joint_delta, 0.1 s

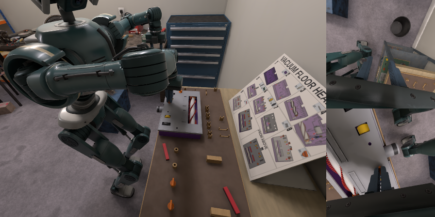R joints 102 10 -107 104 -82 73 9, 369 23 72, 0 0 -100, -99 14 0, 4. L joints 118 95 -100 140 -79 103 -45, 260 346 165, 0 1 -100, 100 -1 0, 40. Torso joints 353. Base. Camera 430 -528 507, -13 74 -66, 99 14 -4

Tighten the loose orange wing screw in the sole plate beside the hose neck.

R509494491496508491808496 L500500500499500500499500 B500500500
